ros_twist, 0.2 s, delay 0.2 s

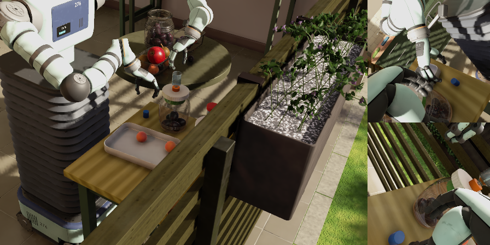R 374 88 110, -1 0 -100, 93 36 -1, 50, tips 12 8 104, 18 71 105, 4 70 105. L 433 217 205, 0 0 -100, 23 97 0, 50, tips 12 -8 105, 18 -70 105, 4 -71 106. Base. Camera 1127 -1040 939, -37 73 -58, 86 50 8

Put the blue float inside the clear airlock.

right_twist: {linear: {x: -0.002, y: -0.001, z: -0.037}, angular: {x: 0.00, y: 0.00, z: 0.00}}
right_gripper: {position: 0.050}
right_thumb: {thumb_x: 0.000, thumb_y: 0.000, thumb_z: 0.000}
right_index: {index_x: 0.000, index_y: 0.000, index_z: 0.000}
right_middle: {middle_x: 0.000, middle_y: 0.000, middle_z: 0.000}
left_twist: {linear: {x: 0.000, y: 0.000, z: 0.000}, angular: {x: 0.00, y: 0.00, z: 0.00}}
left_gripper: {position: 0.050}
left_thumb: {thumb_x: 0.000, thumb_y: 0.000, thumb_z: 0.000}
left_index: {index_x: 0.000, index_y: 0.000, index_z: 0.000}
left_middle: {middle_x: 0.000, middle_y: 0.000, middle_z: 0.000}
cmd_vel: {linear: {x: 0.000, y: 0.000}, angular: {z: 0.00}}
